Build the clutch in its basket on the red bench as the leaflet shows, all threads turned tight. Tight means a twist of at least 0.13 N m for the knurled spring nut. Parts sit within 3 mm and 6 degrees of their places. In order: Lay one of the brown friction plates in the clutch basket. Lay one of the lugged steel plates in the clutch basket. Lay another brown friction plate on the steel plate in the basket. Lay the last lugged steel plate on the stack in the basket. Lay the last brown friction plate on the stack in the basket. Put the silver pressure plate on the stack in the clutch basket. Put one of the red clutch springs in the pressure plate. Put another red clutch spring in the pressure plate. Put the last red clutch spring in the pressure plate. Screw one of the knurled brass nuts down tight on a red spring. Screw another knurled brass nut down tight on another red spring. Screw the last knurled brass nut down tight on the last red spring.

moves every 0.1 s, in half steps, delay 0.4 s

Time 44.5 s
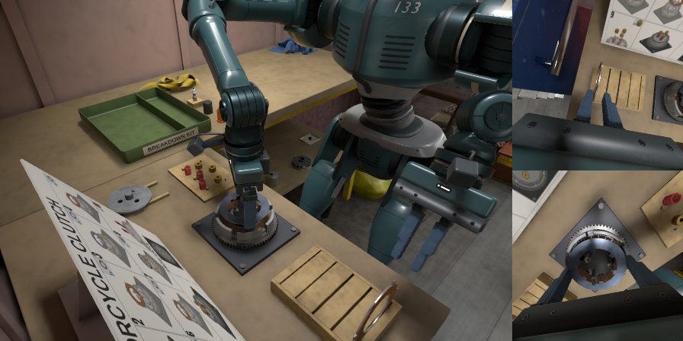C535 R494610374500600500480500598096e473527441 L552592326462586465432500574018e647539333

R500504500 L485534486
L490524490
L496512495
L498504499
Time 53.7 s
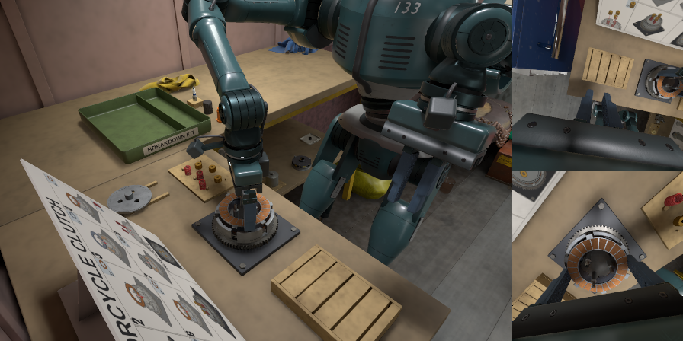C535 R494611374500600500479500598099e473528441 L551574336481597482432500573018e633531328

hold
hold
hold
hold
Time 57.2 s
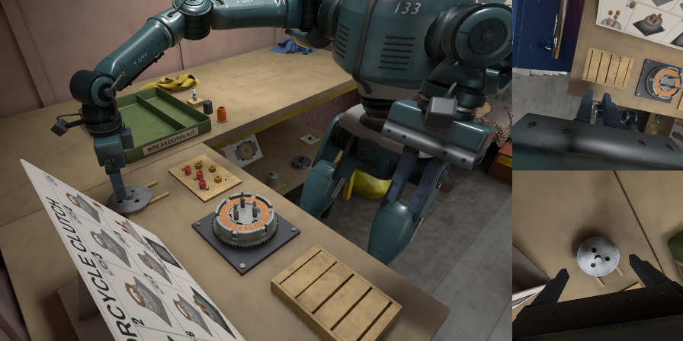C535 R424610396500600500466500594110e462537459 L551574336481597482432500573018e633531328

R506550502
R504548501500502500500
R503542502
R502530501
R500514500
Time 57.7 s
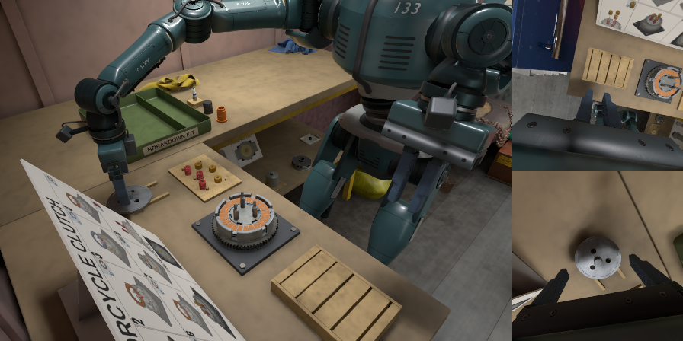C535 R425615397500600500468500595110e462538458 L551574336481597482432500573018e633531328

hold
hold
R500500500500500500482
hold
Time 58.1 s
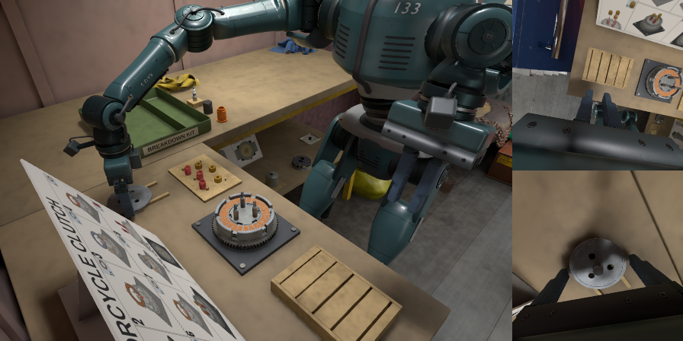C535 R426624397500600500468500595110e463544457 L551574336481597482432500573018e633531328

hold
hold
hold
hold
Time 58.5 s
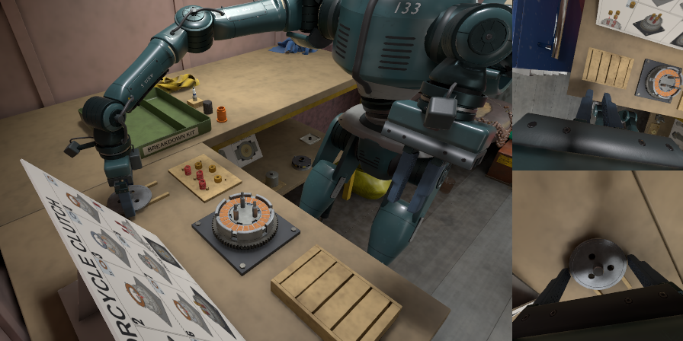C535 R426623397500600500468500595100e463544457 L551574336481597482432500573018e633531328

R501500498500500500490
hold
R500500500
hold
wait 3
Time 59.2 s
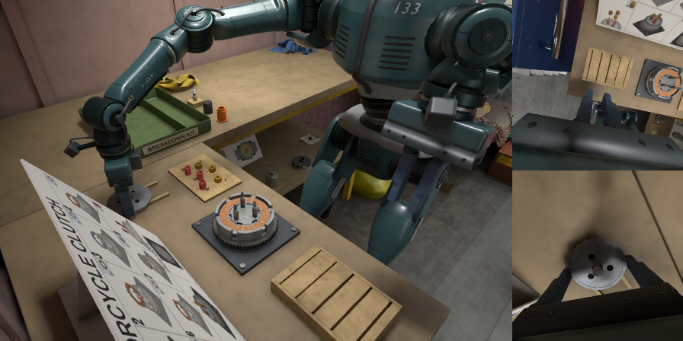C535 R426624397500600500468500595098e463544457 L551574336481597482432500573018e633531328

hold
hold
hold
R497500500
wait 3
R501486498
R501468498500496500500
R500444500
R502424501498496499500
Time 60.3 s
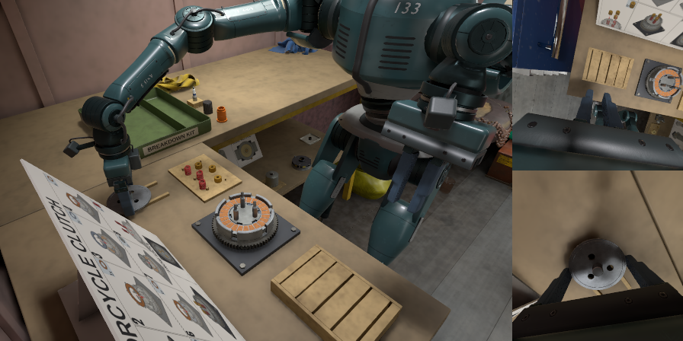C535 R425624397500600500468500595098e463544457 L551574336481597482432500573018e633531328

R512406497500496500500
R532402491500494500500
R563424479
R591454471500496500500e503458502
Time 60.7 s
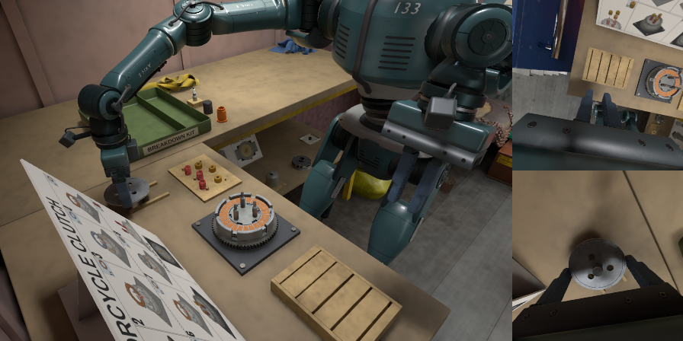C535 R425615397500600500466500594098e462540459 L551574336481597482432500573018e633531328

R609480464501494498500e509466492
R613494462
R613500462498496499500
R611500461498494499500
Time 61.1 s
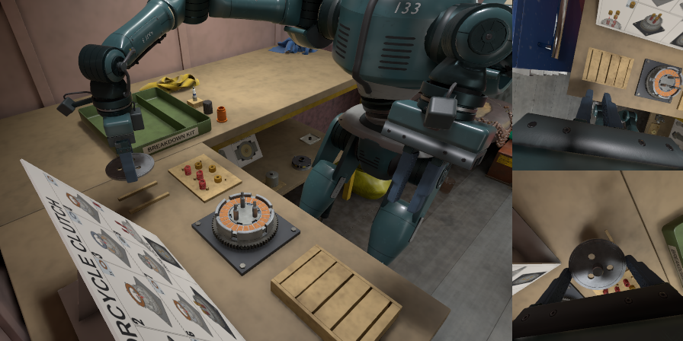C535 R435597394500600500463500593098e461529463 L551574336481597482432500573018e633531328

R613500462500494500500
R613500462500496500500e526484452
R609500464500496500500
R604500467498494499500
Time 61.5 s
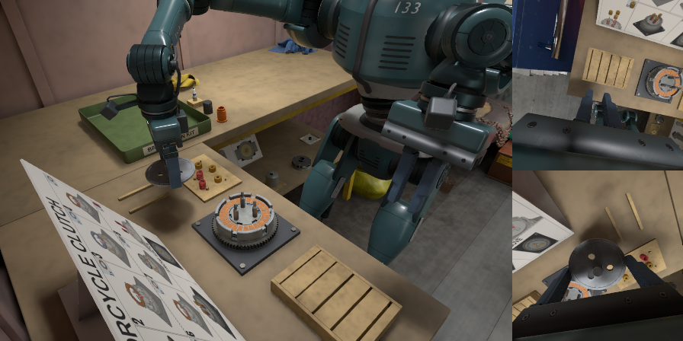C535 R459596386500600500460500591098e463523460 L551574336481597482432500573018e633530328

R585504473498494499500
R560512480
R534520488501498498500
R511524496
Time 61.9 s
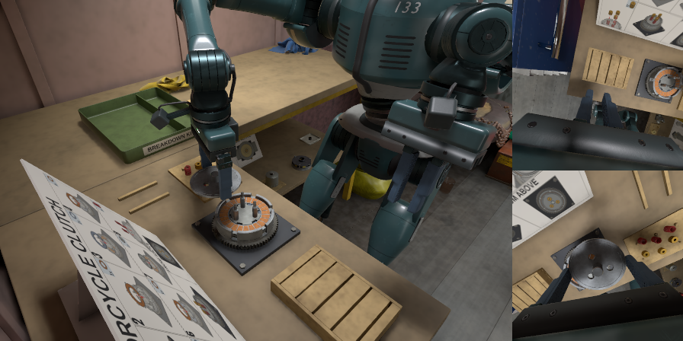C535 R483596378499600500456500590098e469521450 L551574336481597482432500573018e633530328

R500516500
hold
R500500500
hold
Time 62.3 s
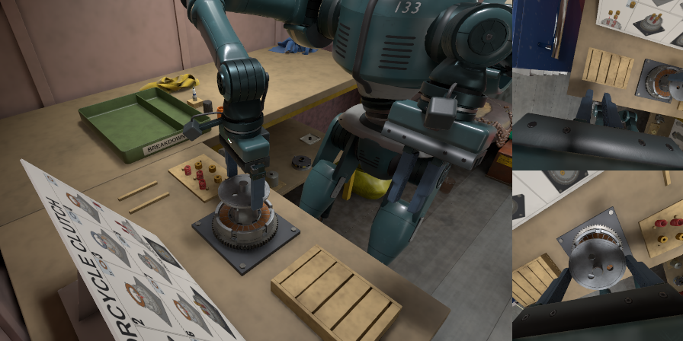C535 R494600374500600500454500589098e473522443 L551574336481597482432500573018e633530328

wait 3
R500502500
R499506502500498500500
R497510500
R497512500
R500512500
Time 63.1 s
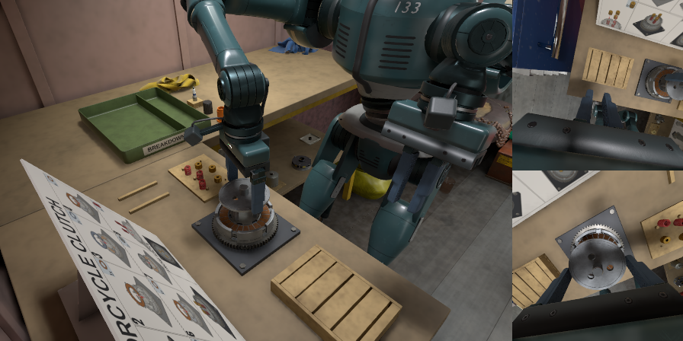C535 R494601374500600500454500589098e473523442 L551574336481597482432500573018e633530328

R500510500
R500510500
R500510500
R500510500
